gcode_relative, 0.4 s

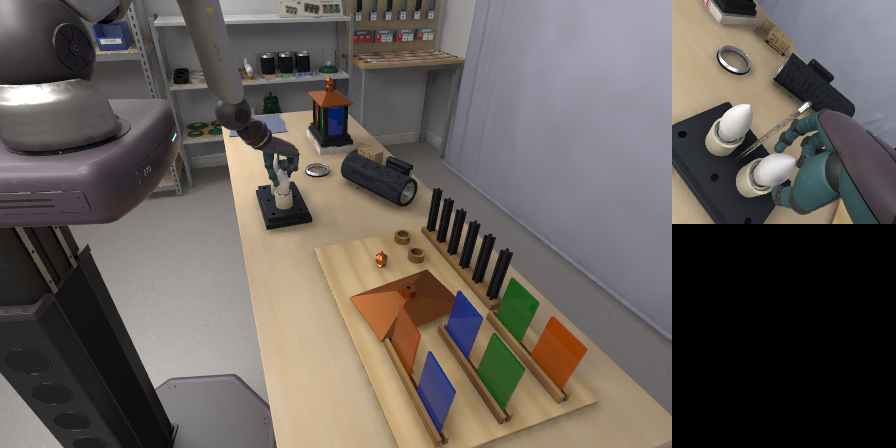R 296 409 121, 1 3 -100, 81 58 3, 20, tips 6 23 125, 24 71 125, 7 45 70, -10 42 61, -22 41 56. Base. Camera 367 -487 578, 7 82 -56, 100 -8 1

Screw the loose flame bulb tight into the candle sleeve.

G91 G1 X0.0 Y0.0 Z0.0 A0.0 B0.0 C0.0 S0.0
M100 (thumb) 2.9 11.8 -0.9
M100 (index) -1.1 -11.7 -1.9
